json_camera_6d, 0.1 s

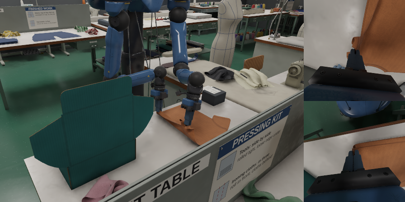R 41 51 1383, -3 96 28, 80 -15 58, 6. L 181 109 1170, -16 96 22, 78 -1 62, 3. Base. Camera 724, 3 -89 -46
{"right": {"position": [0.041, 0.051, 1.383], "rotation": [-0.597, -0.243, 0.764, 0.801, -0.147, 0.580], "gripper": 0.006}, "left": {"position": [0.181, 0.109, 1.170], "rotation": [-0.601, -0.272, 0.752, 0.783, -0.012, 0.622], "gripper": 0.003}, "base": [0.000, 0.000, 0.000]}

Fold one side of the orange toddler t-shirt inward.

{"right": {"position": [0.048, 0.047, 1.386], "rotation": [-0.601, -0.206, 0.772, 0.798, -0.112, 0.592], "gripper": 0.007}, "left": {"position": [0.201, 0.098, 1.182], "rotation": [-0.601, -0.274, 0.751, 0.770, 0.051, 0.635], "gripper": 0.001}, "base": [0.000, 0.000, 0.000]}
